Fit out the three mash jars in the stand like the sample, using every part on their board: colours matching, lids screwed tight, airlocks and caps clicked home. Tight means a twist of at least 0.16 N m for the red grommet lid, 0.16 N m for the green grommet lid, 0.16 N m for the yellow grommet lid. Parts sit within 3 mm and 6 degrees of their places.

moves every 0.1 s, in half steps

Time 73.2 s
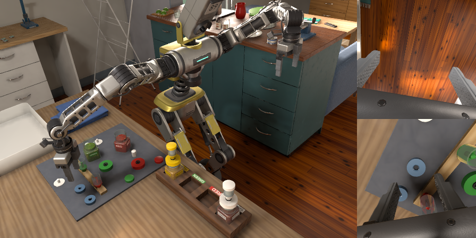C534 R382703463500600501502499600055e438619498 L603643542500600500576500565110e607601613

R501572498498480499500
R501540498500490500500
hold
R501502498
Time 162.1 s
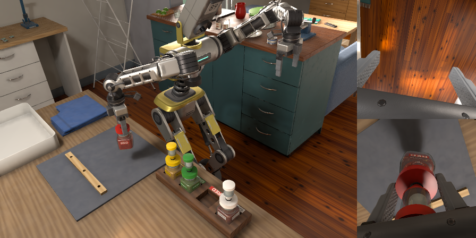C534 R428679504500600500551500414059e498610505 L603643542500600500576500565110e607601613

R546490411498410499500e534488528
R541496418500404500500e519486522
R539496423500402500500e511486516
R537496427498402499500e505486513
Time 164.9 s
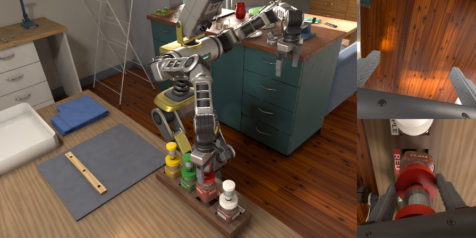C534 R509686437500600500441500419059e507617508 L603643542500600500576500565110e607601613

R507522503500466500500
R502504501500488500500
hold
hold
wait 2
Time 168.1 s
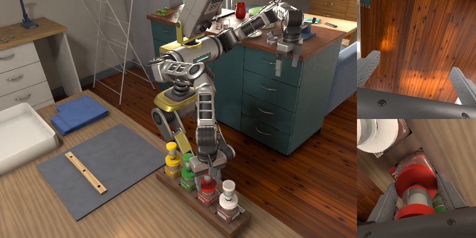C534 R510697437500600500403500474059e511625507 L603643542500600500576500565110e607601613

R502502501500598500500
R500502500500598500500
R500502500500598500500
R502502501500598500500
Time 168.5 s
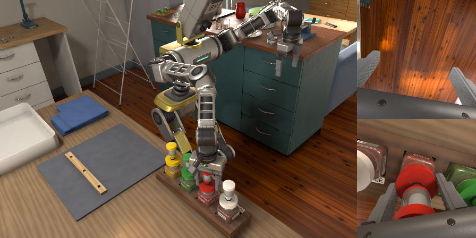C534 R510697437500600500407500538059e512628508 L603643542500600500576500565110e607601613

R502502501500600500500
R502502501501600498500e501506498
R502502501501598498500
R502502501500598500500
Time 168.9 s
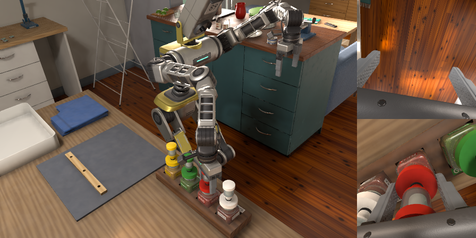C534 R510697437500600500467500594059e513630508 L603643542500600500576500565110e607601613

R502502501500598500500
R502502501501598498500
R500502500501600498500
R502502501500596500500
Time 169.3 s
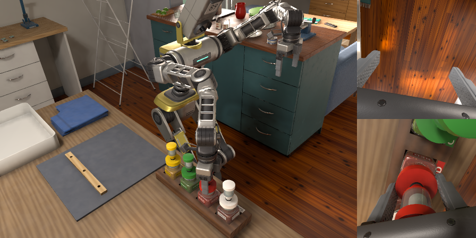C534 R510698437500600500540500592059e514632508 L603643542500600500576500565110e607601613

R502502501500578500500
R502502501501558498500
R500502500501546498500e497498497
R502502501500540500500
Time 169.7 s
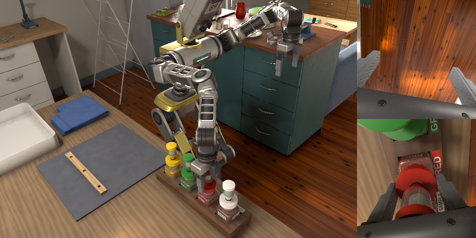C534 R510698437500600500574500567059e514633509 L603643542500600500576500565110e607601613

R502500501500536500500
R502502501500532500500
R502502501501528498500
R500502500501526498500
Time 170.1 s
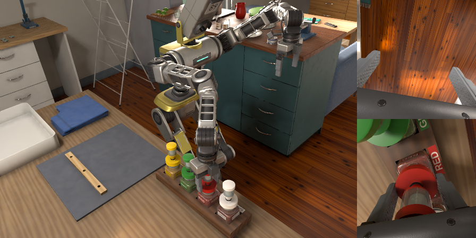C534 R510698437500600500587500549059e514633509 L603643542500600500576500565110e607601613

R500502500500526500500
R499502502500526500505
R501500503500518500500
hold
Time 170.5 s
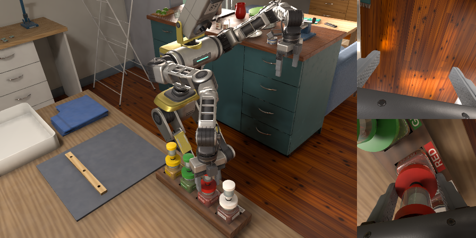C534 R510698437500600499593500537059e514633509 L603643542500600500576500565110e607601613

R501500503
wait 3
R501504503503502499513
hold
hold
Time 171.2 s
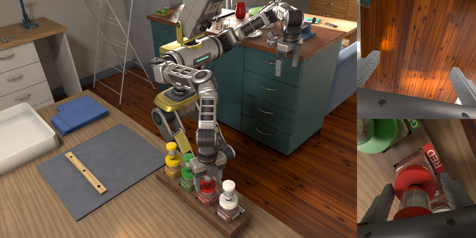C534 R510698437500600500593499536072e514634509 L603643542500600500576500565110e607601613

hold
R498488499
R498470499
R498440499
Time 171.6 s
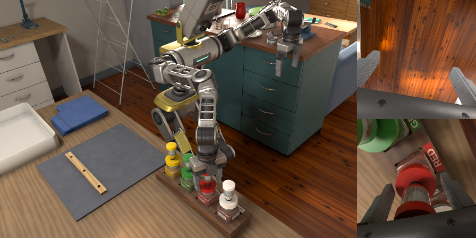C534 R510695437500600500593500536072e514632509 L603643542500600500576500565110e607601613

R500410500
R500390500
R500384500
R500400500
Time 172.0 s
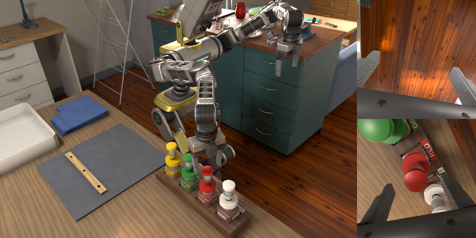C534 R510673437500600500593500536072e511622509 L603643542500600500576500565110e607601613

R500430500
R500462500
R500486500
hold
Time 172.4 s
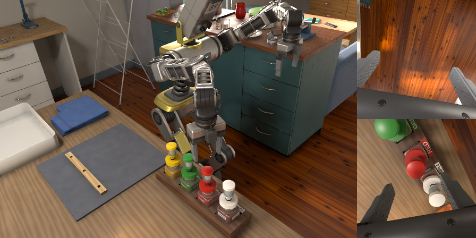C534 R510663437500600500593499536072e509618508 L603643542500600500576500565110e607601613

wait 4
R501502498
hold
hold
hold
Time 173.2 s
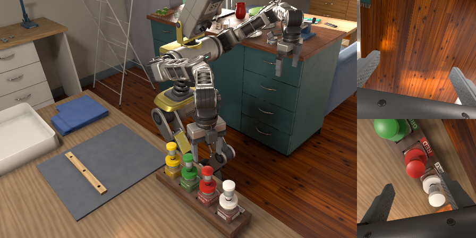C534 R510663437500600500593499536072e508618508 L603643542500600500576500565110e607601613

hold
hold
hold
hold
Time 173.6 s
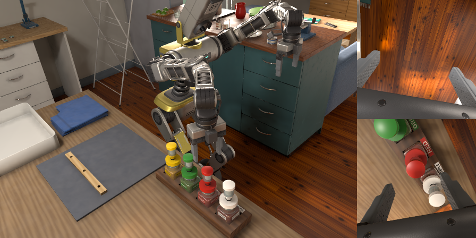C534 R510663437500600500593499536072e508618508 L603643542500600500576500565110e607601613

hold
hold
hold
hold
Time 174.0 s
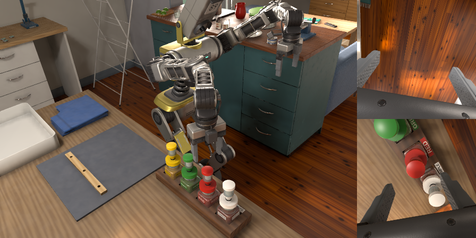C534 R510663437500600500593499536072e508618508 L603643542500600500576500565110e607601613

done
